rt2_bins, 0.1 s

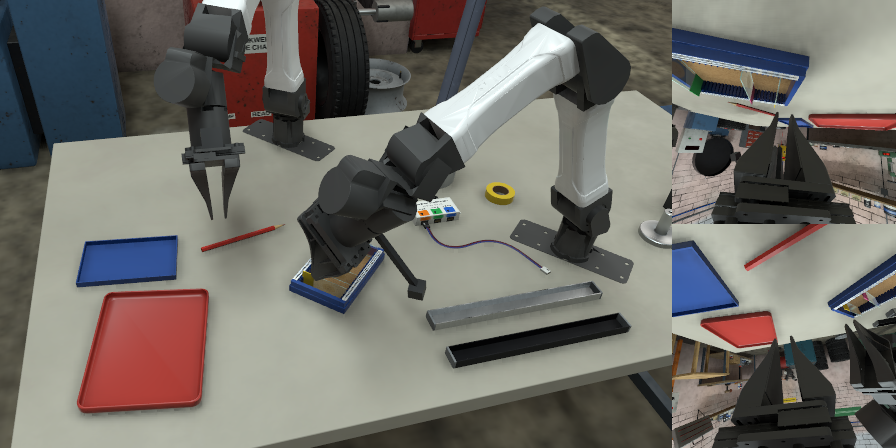R 432 -159 102, 42 45 -79, -73 68 0, 17. L 408 13 56, 8 -69 -72, 100 8 3, 15. Camera 960 353 664, -68 -39 -62, -54 84 5

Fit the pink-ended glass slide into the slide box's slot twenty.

0 133 141 126 129 127 142 197 120 128 129 126 129 128 193
